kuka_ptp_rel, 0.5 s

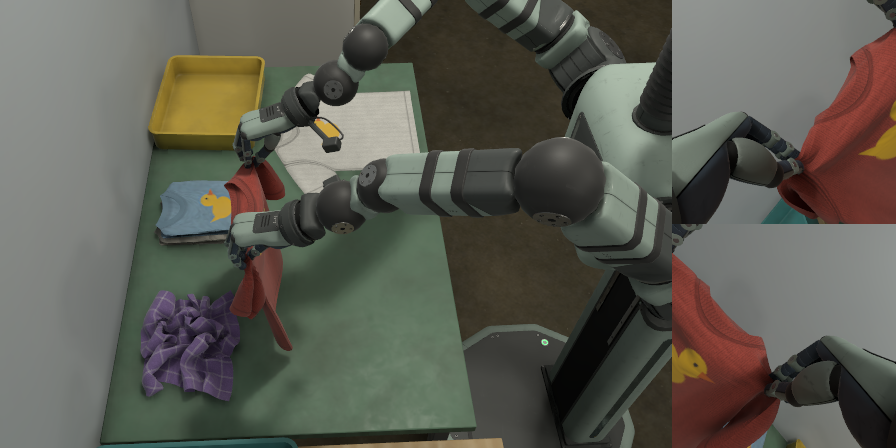R joints 127 23 55 92 43 17 -27, 650 -104 1108, 32 3 -95, 94 10 32, 0, tips 13 32 105, 18 43 106, 6 43 106, -10 39 103. L joints 139 5 27 93 21 8 -9, 653 85 1107, 32 -4 -95, -94 12 -32, 0, tips 13 -30 105, 18 -42 105, 6 -42 105, -11 -38 103. Torso joints 764. Base. Camera 538 678 1920, -2 -62 -79, -100 5 -1

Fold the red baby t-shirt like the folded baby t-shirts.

R: PTP_REL {A1 0.09, A2 -0.03, A3 0.04, A4 0.24, A5 0.13, A6 0.10, A7 0.23}
R: GRIP(0.4)
L: PTP_REL {A1 0.03, A2 0.10, A3 -0.05, A4 0.23, A5 -0.05, A6 0.18, A7 -0.01}
